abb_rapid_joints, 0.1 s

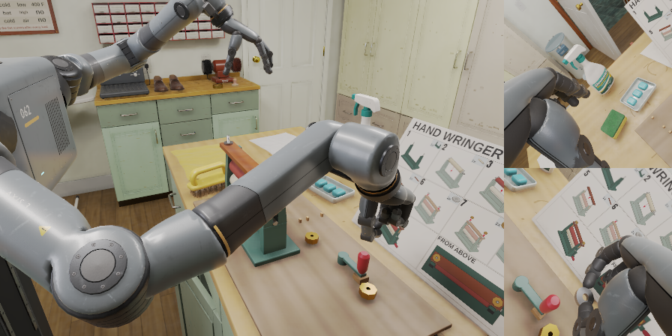R joints 49 43 -29 80 60 -69 -2, 719 -227 135, 1 0 -100, 86 51 1, 9, tips 18 27 108, 25 61 110, 6 44 64, -13 42 57. L joints 62 80 -30 118 77 -89 50, 569 252 367, 0 0 -100, -100 0 0, 96, tips 17 13 122, 29 -106 123, 6 -107 125, -18 -107 121. Torso joints 694. Base. Camera 409 -676 503, 16 89 -42, 98 -18 -2
T_ROB_R: MoveAbsJ [48.9,43.3,-29.5,79.9,60.1,-68.8,-2.1], vmax, fine, tool0;
T_ROB_R: g_MoveTo 9.1;
T_ROB_R: Set_thumb [17.6,26.9,108.5];
T_ROB_R: Set_index [25.2,60.8,109.6];
T_ROB_R: Set_middle [5.6,44.2,63.7];
T_ROB_R: Set_ring [-13.5,41.9,56.6];
T_ROB_L: MoveAbsJ [61.5,80.2,-30.2,118.3,76.8,-89.1,50.2], vmax, fine, tool0;
T_ROB_L: g_MoveTo 96.0;
T_ROB_L: Set_thumb [16.9,12.7,121.9];
T_ROB_L: Set_index [29.1,-106.0,123.5];
T_ROB_L: Set_middle [5.6,-106.9,124.6];
T_ROB_L: Set_ring [-18.0,-107.0,121.0];
Set_torso [694.4];
Set_base [0.0,0.0,0.0];

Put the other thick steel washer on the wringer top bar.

T_ROB_R: MoveAbsJ [48.7,45.7,-27.5,89.1,60.4,-74.8,4.0], vmax, fine, tool0;
T_ROB_R: g_MoveTo 0.0;
T_ROB_R: Set_thumb [18.3,31.8,105.9];
T_ROB_R: Set_index [24.2,53.5,105.6];
T_ROB_R: Set_middle [5.6,45.0,63.4];
T_ROB_R: Set_ring [-13.4,43.3,56.1];
T_ROB_L: MoveAbsJ [61.5,80.3,-30.2,118.4,76.8,-89.1,50.3], vmax, fine, tool0;
Set_base [-0.1,0.0,0.0];
